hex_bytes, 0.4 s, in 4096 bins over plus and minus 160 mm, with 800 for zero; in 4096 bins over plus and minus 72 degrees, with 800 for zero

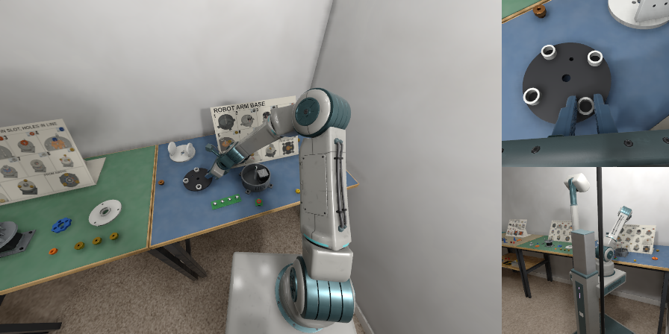R -198 611 506, -65 75 14, 21 0 98, 22. Base. Head 2 48. Camera 643, 0 74 67, 100 0 0

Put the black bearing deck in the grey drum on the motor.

8C273C7777147FB906FEB800800800800800
